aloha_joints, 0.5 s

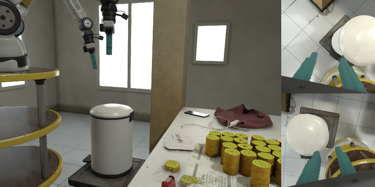R joints -18 23 -2 112 -11 49 46, 526 -46 982, 0 0 -100, -37 -93 1, 33. L joints 19 23 3 123 -7 22 -24, 531 260 894, 19 -8 -98, -24 -97 3, 48. Camera 191 -1103 965, 43 89 -17, 90 -43 2
[0.326, 0.407, 0.053, 2.153, -0.117, 0.376, -0.426, 0.44, -0.315, 0.398, -0.032, 1.948, -0.193, 0.851, 0.798, 0.30]

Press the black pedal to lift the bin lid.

[0.509, 0.622, 0.151, 2.384, -0.191, -0.139, -0.612, 0.24, -0.535, 0.582, -0.064, 1.882, -0.153, 0.761, 1.215, 0.00]
